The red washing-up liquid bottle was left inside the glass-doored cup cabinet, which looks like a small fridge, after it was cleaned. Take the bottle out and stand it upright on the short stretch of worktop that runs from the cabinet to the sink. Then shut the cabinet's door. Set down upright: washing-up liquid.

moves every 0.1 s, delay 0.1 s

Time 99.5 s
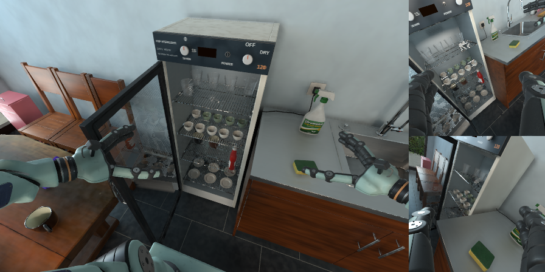C543 R605616351454523586579466552152t500408677i515590678m485590678e610535238 L452604344567536565561523424152t500592677i515409678m485409678e442528237

hold
R500502500 L500501500
R500506500e500506500 L500505500e500506500
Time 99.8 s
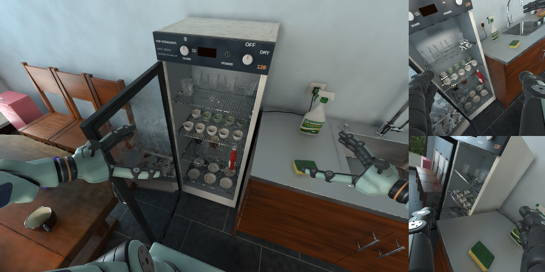C543 R605616352454523586578466552152t500408677i515590678m485590678e610535238 L452604344567536565561523424152t500592677i515409678m485409678e442528237

R500511500e499512499 L500511500e500512500
R500516500e499517499 L500517500e501518499
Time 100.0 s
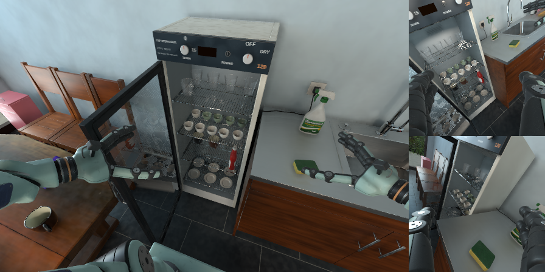C543 R605616351454523586579466552152t500408677i515590678m485590678e610534238 L452604344567536565561523424152t500592677i515409678m485409678e442527237

R500520500e500520500 L500521500e500520500
R500526500e502523502 L500526500e497521502
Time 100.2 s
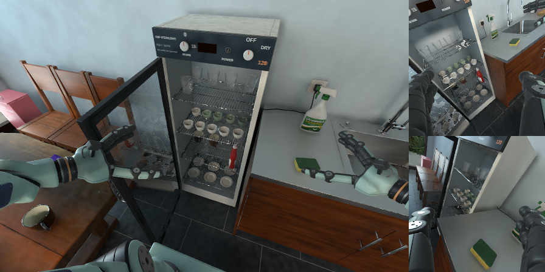C543 R605616352454523586579466552152t500408677i515590678m485590678e610535238 L452605344567536565561523424152t500592677i515409678m485409678e442528237

R500527500e503523503 L500526500e497521503
R500523500e502522501 L500523500e499521501
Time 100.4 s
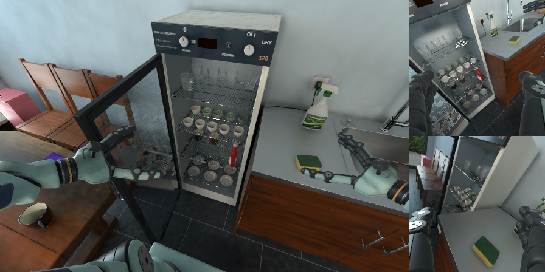C543 R605617351454523586579466552152t500408677i515590678m485590678e610534238 L452606344567536565561523424152t500592677i515409678m485409678e441527238

R500521500e500521500 L500521500e500521500
R500521500e500521500 L500521500e500521500
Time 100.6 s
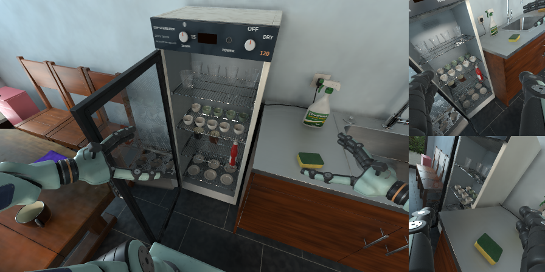C543 R605617351454523586579466551152t500408677i515590678m485590678e611534239 L452606344567536565561523424152t500592677i515409678m485409678e441527238

R500520500e499520500 L500520500e501521500
R500520500e499520500 L500520500e501521500
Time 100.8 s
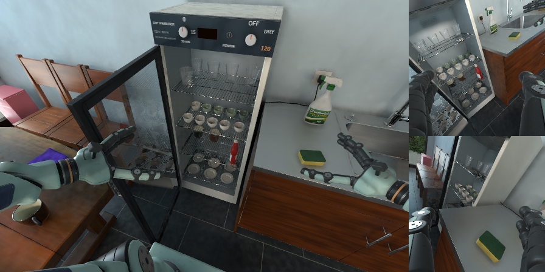C543 R605617351454523586579466552152t500408677i515590678m485590678e611535239 L452606344567536565561523424152t500592677i515409678m485409678e441528238

R500521500e500521500 L500521500e500521500
R500520500e500521499 L500520500e500521499
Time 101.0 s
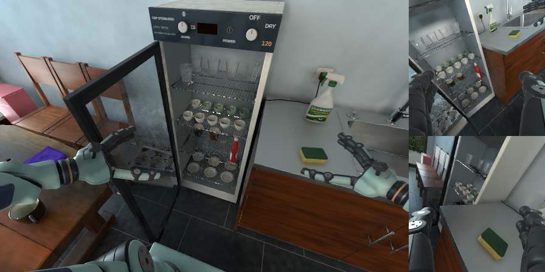C543 R605617352454523586579466552152t500408677i515590678m485590678e611534239 L452606344567536565561523424152t500592677i515409678m485409678e441527238

R500520500e500521499 L500520500e500521500
R500520500e500521500 L500520500e500521500
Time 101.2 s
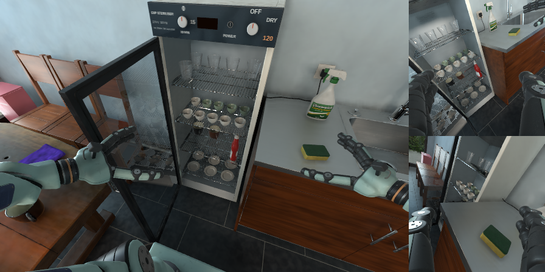C543 R605617351454523586579466552152t500408677i515590678m485590678e611534239 L452606344567536565561523424152t500592677i515409678m485409678e441527238

R500521500e500521500 L500521500e500521500
R500521500e500521500 L500521500e500521500
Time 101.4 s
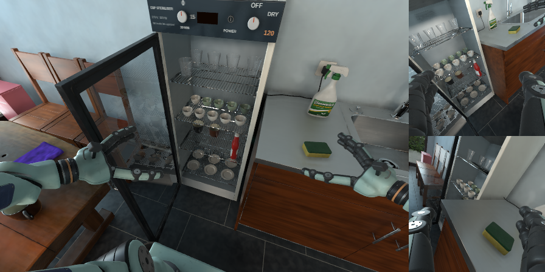C543 R605617352454523586579466552152t500408677i515590678m485590678e611534239 L452606344567536565561523424152t500592677i515409678m485409678e441527238

R500521500e500521500 L500521500e500521500
R500520500e499521500 L500520500e501521500
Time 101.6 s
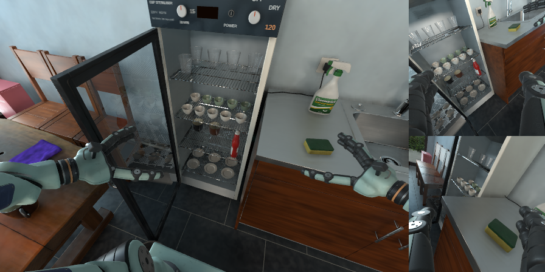C543 R605617351454523586579466552152t500408677i515590678m485590678e611534239 L452606344567536565561523424152t500592677i515409678m485409678e441527238

R500520500e499521500 L500520500e501521500
R500519500e499520499 L499519500e501521499
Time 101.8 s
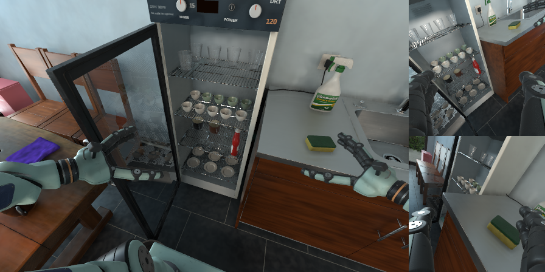C543 R605617352454523586579466552152t500408677i515590678m485590678e611534239 L452606344567536565561523424152t500592677i515409678m485409678e441527238

R500516500e498519497 L500516500e502521497
R500511500e497515497 L500512500e503518496
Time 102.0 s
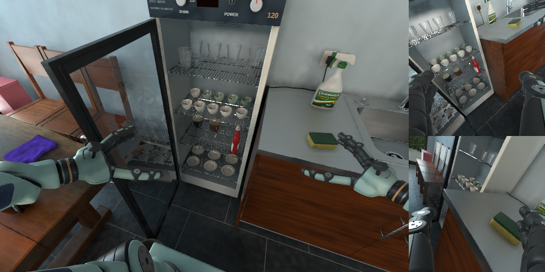C543 R605617352454523586579466552152t500408677i515590678m485590678e611534239 L452605344567536565561523424152t500592677i515409678m485409678e441527238

R500506500e498508498 Le502510498
R500502500
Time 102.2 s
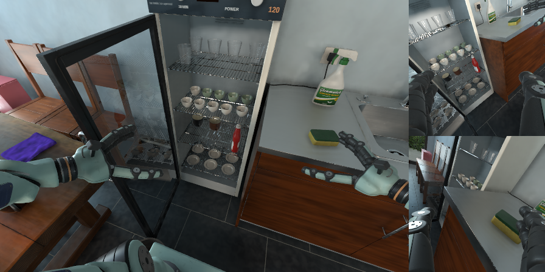C543 R605615352454523586579466552152t500408677i515590678m485590678e610534238 L452604344567536565561523424152t500592677i515409678m485409678e442527237

hold
hold
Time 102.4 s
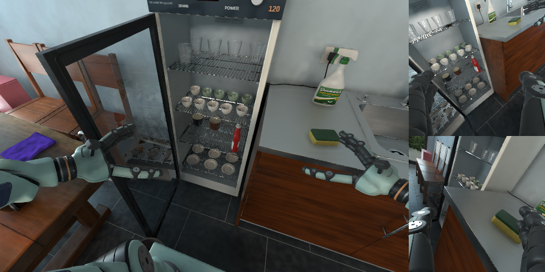C543 R605615352454523586579466552152t500408677i515590678m485590678e610535238 L452604344567536565561523424152t500592677i515409678m485409678e442528237

L500501500
R500500500 Lt500499500i500501500m500501500
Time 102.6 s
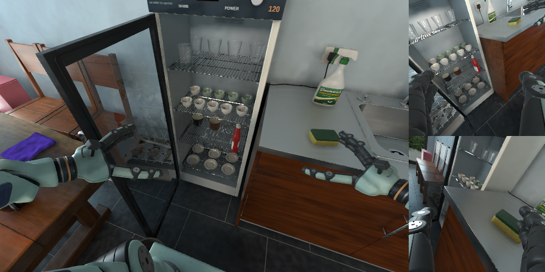C543 R605616352454523586579466552152t500408677i515590678m485590678e610535238 L452604344567536565561523424152t500592677i515409678m485409678e442528237

L505502505499500501500t500496500i500504500m500504500
L512505512498501503500t500492500i500508500m500508500
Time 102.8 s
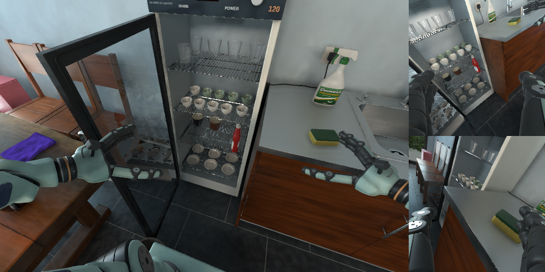C543 R605615352454523586579466552152t500408677i515590678m485590678e610535238 L452604345567537565561523424152t500591677i515410678m485410678e442528237

L522510520496502506500t500490500i500510500m500510500
L530514526495502508500t500490500i500510500m500510500
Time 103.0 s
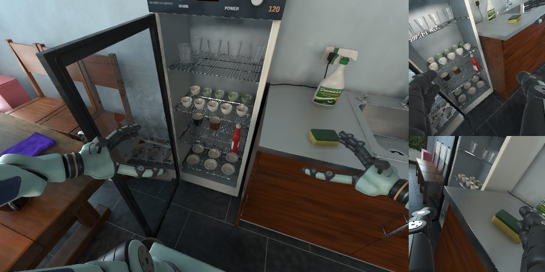C543 R605615352454523586579466551152t500408677i515590678m485590678e610535238 L455606348567540563559523423147t500586677i515416678m485416678e442527238

L536518530495501509500t500491500i500510500m500510500
L539521531494500509500t500493500i500510500m500510500
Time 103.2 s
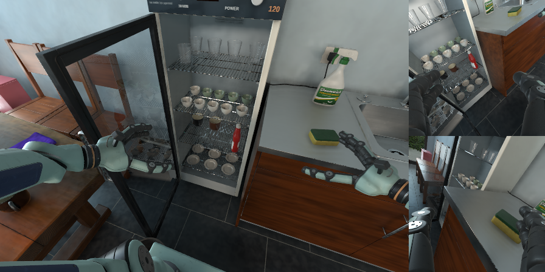C543 R605615352454523586579466551152t500408677i515590678m485590678e610534238 L464610356564548559556524420131t500578677i515424678m485424678e441526245

L539523531494500508500t500494500i500511500m500511500
L538524531494500507500t500494500i500511500m500511500
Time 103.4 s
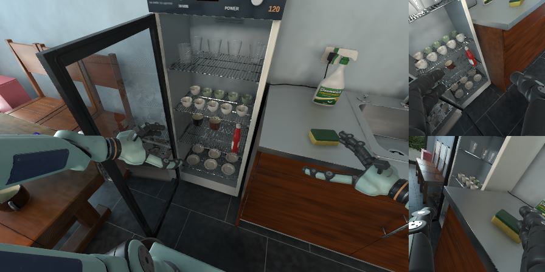C543 R605615352454523586579466551152t500408677i515590678m485590678e610534238 L473615362562555556554523419121t500574677i515430678m485430678e439525252

L536525530495499506500t500494500i500511500m500511500
L536527529495499506500t500493500i500511500m500511500
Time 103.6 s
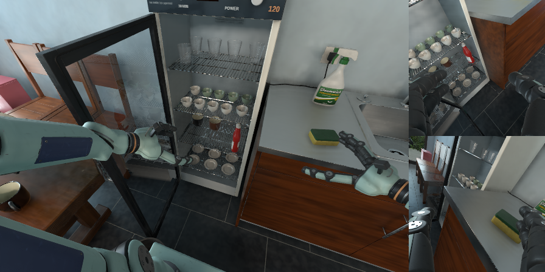C543 R605615351454523586579466551152t500408677i515590678m485590678e610534237 L480621369559560554553522418110t500570677i515437678m485437678e436524262

L534528527495499505500t500492500i500511500m500511500
L531528526495499504500t500492500i500511500m500511500
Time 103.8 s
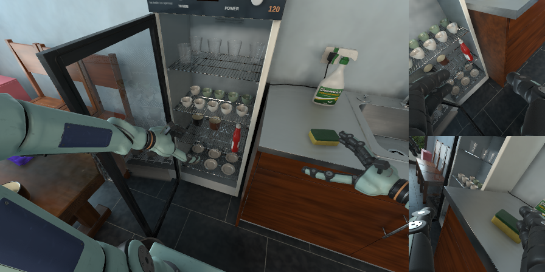C543 R605615352454523586579466551152t500408677i515590678m485590678e610534238 L486626374557564552552521417102t500567677i515442678m485442678e433524268

L526524522496498502500t500491500i500510500m500510500
L519519515497498501500t500491500i500505500m500505500
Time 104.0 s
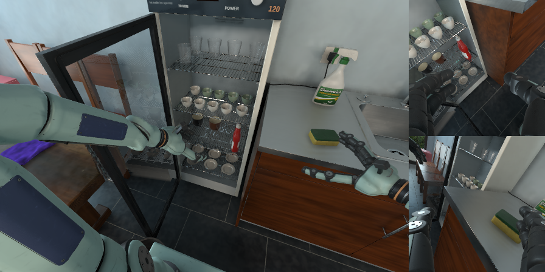C543 R605616351454523586579466551152t500408677i515590678m485590678e610534237 L494633380555567550553518417088t500561677i515450678m485450678e426528285

L513514510498499501500t500491500i500504500m500504500
L511512509498499501500t500491500
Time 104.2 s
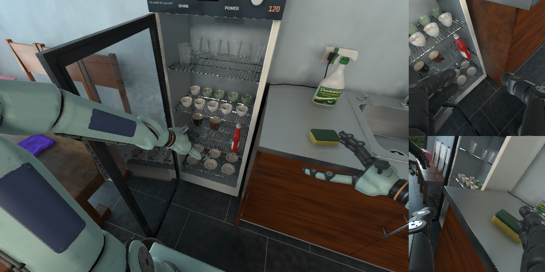C543 R605616351454523586579466551152t500408677i515590678m485590678e610535237 L496636381554568549553517417082t500556677i515452678m485452678e425529289

L511512510t500500499i500503500m500503500
L511512509499499500500t500500499i500501500m500501500
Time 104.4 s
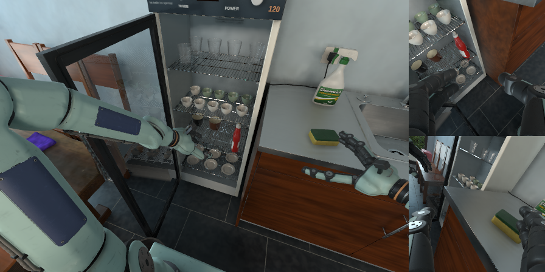C543 R605615351454523586579466551152t500408677i515590678m485590678e610535238 L498638383554569548553516417075t500551677i515453678m485453678e424530294

L508511507498498500500t500498500
L507509505t500495500i500503500m500503500
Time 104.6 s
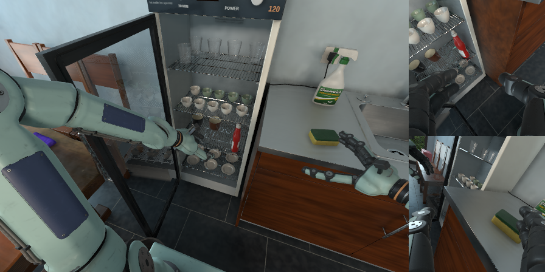C543 R605615351454523586579466552152t500408677i515590678m485590678e610535238 L501642386553570547554515417076t500552676i515454678m485454678e422534302

L506508505t500486499i500510499m500510499e506502512
L506508504500499499500t500499500i500499500m500499500e510501510
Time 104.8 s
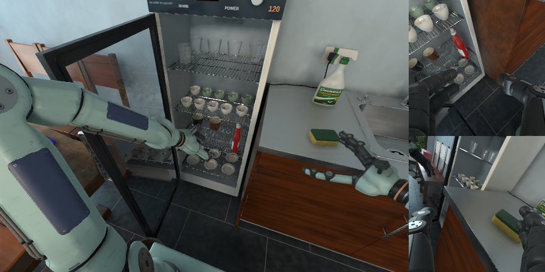C543 R605616351454523586579466552152t500408677i515590678m485590678e610535238 L502643386553571547554514417071t500549677i515455678m485455678e422534303

L506509505t500500501i500498500m500498500e513500511
L506510506499498499500t500504500i500494500m500494500
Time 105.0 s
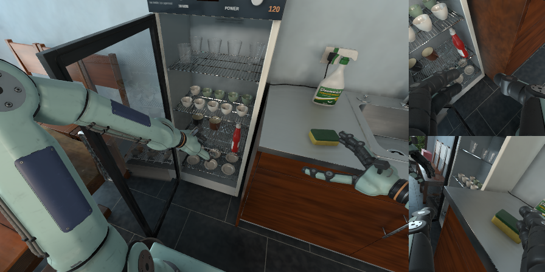C543 R605615352454523586579466551152t500408677i515590678m485590678e610534238 L503644387553570547555514417064t500545676i515458678m485458678e423534305

L505510506
L505509505499499500500
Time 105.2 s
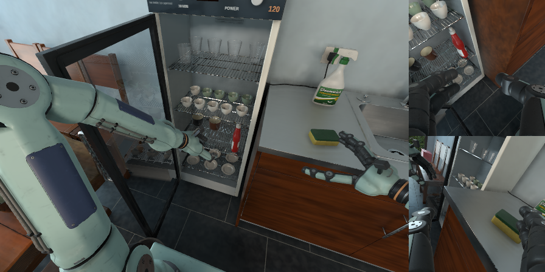C543 R605616351454523586579466551152t500408677i515590678m485590678e610535238 L504647388553570547556512418070t500547677i515455678m485455678e426535308

L506508505
L506509505499499500500
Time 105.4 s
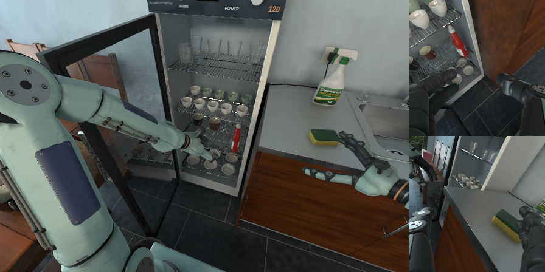C543 R605616352454523586579466551152t500408677i515590678m485590678e610535238 L506649389553571547556512418071t500547676i515454678m485454678e428535310

L509516507498498499500
L513525510497497498500
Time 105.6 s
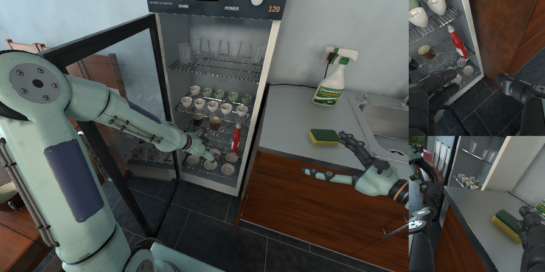C543 R605616352454523586579466551152t500408677i515590678m485590678e610535238 L507651391553571547557511419071t500547676i515454678m485454678e430536313

L516531513497496497500
L518538514497495495500e527520539
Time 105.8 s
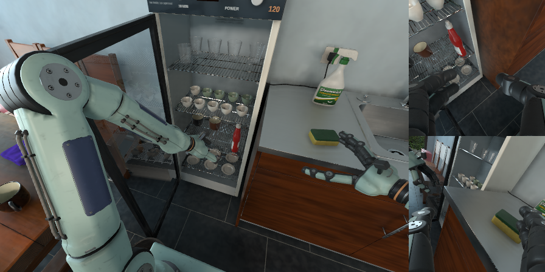C543 R605616351454523586579466551152t500408677i515590678m485590678e610535238 L510657393553571546559508420071t500547676i515454678m485454678e434538318

L519544514497494494500e528527543
L519548516498493493500e529533545
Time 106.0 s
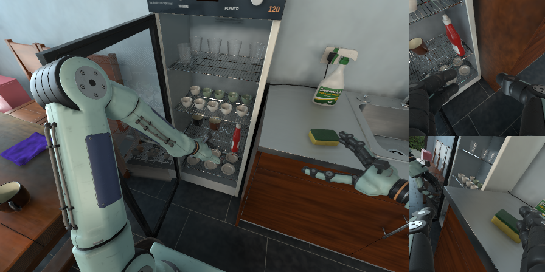C543 R605615352454523586579466551152t500408677i515590678m485590678e610534238 L514665396554570546562503422071t500547676i515454678m485454678e440542327

L520548516498493493500e529537544
L520548517499492492500e528542542
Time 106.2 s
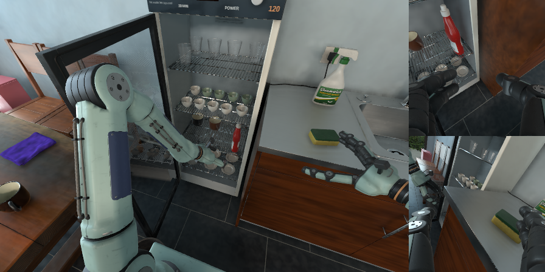C543 R605615351454523586579466551152t500408677i515590678m485590678e610535237 L519676399555568548566499425071t500547676i515453678m485454678e446548336

L520547518502491491500e528546540
L518543520505490491500e528550536
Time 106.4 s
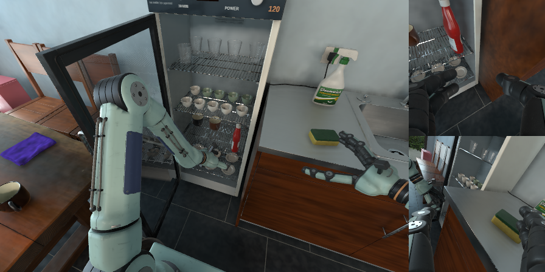C543 R605615351454523586579466551152t500408677i515590678m485590678e610534237 L523686403556566550570494429071t500547676i515453678m485454678e452557345

L516537521509490490500
L510522520513491491500
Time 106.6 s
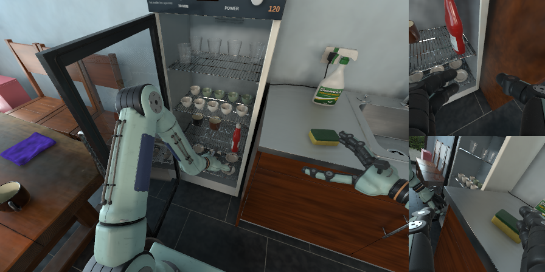C543 R605615351454523586579466551152t500408677i515590678m485590678e610534237 L527694408557560557574493434071t500547676i515453678m485454678e458567353

L505508520515492493500
L506501529515494494500
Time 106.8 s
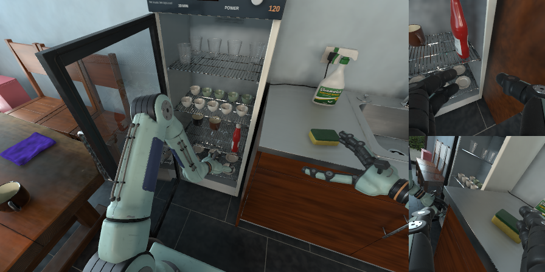C543 R605615351454523586579466551152t500408677i515590678m485590678e610534237 L529698412556550566578494437071t500547676i515453678m485454678e463577358

L509504540514497495500e508536514
L513509547511500495500
